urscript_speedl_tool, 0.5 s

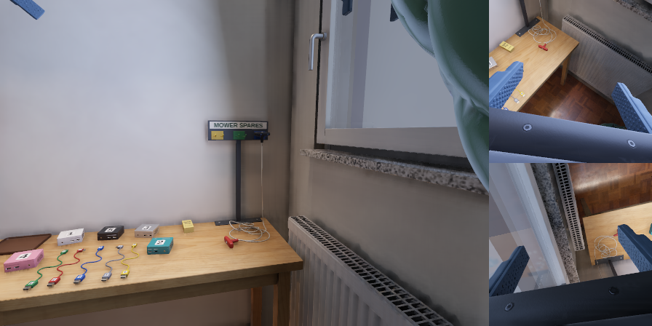R 271 -255 544, 0 100 0, -97 0 -23, 110. L -309 -193 374, 59 59 55, 65 6 -76, 110. Camera 1220, 0 13 99, 100 0 0

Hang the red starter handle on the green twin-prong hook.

speedl(in_tool([0.001, 0.001, -0.091, 0.00, 0.00, 0.00]), a=5) # right
rq_move(0) # right
speedl(in_tool([0.070, -0.006, -0.054, 0.00, 0.00, 0.00]), a=5) # left
rq_move(0) # left
